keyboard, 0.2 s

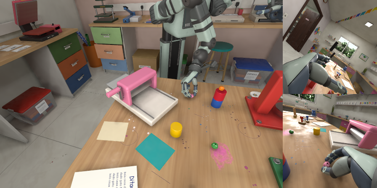R 217 449 517, 17 82 -55, -95 -1 -30, 16, tips 13 24 104, 20 52 105, 5 54 105, -8 34 54. L 524 139 644, -93 2 -38, -37 11 92, 81, tips 13 10 103, 18 -89 104, 3 -89 105, -11 -90 102. Camera 1246, -4 64 77, 100 7 0

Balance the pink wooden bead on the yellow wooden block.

R> r5 w1 x4
